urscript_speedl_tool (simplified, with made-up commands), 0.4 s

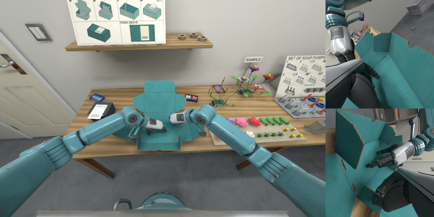R 80 516 385, 7 78 62, -100 8 1, 0, tips 15 41 124, 21 53 125, 6 52 124. L -32 567 325, 3 99 12, -99 5 -15, 55, tips 15 1 124, 15 -94 125, 7 -44 74. Base. Head 0 48. Camera 586, 0 74 67, 100 0 0

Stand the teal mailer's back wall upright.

right: speedl(in_tool([0.055, 0.000, -0.018, 0.03, 0.54, 0.02]), a=5)
right: rq_move(255)
right: set_thumb([0.003, 0.000, 0.000])
right: set_index([0.000, 0.000, 0.000])
right: set_middle([0.000, 0.004, 0.003])
left: speedl(in_tool([0.000, 0.000, 0.000, 0.00, 0.00, 0.00]), a=5)
left: rq_move(149)
left: set_thumb([0.000, 0.000, 0.000])
left: set_index([0.000, 0.000, 0.000])
left: set_middle([0.000, 0.000, 0.000])
set_base([0.000, 0.000, 0.000])
set_head([0.00, 0.00])
